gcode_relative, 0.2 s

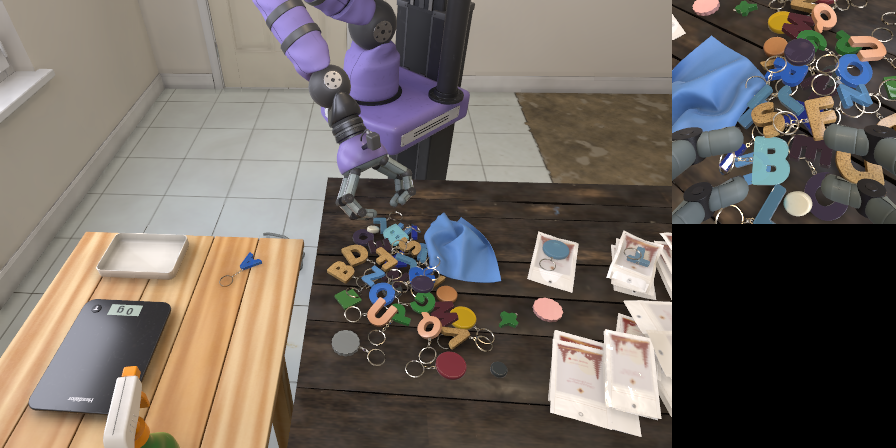R 388 384 808, 9 70 -71, 98 -19 -6, 48, tips 18 -32 131, 18 32 131, -18 32 131, -18 -32 131. Camera 869 831 1379, -47 -57 -67, -76 65 -3

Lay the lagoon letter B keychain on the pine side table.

G91 G1 X-11.2 Y10.3 Z-0.6 A0.1 B0.3 C-1.0 S48.5
